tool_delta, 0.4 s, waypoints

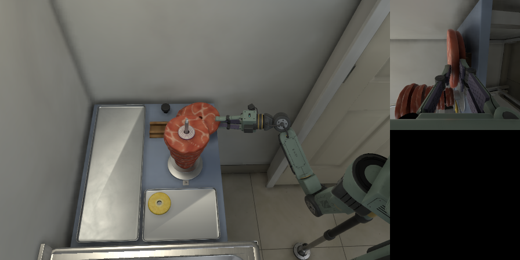R 148 1034 718, -97 20 13, 20 98 -3, 17. Base. Camera 1089, 4 84 54, 100 -4 0

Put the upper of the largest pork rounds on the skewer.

R500496499499500500492 B500500500
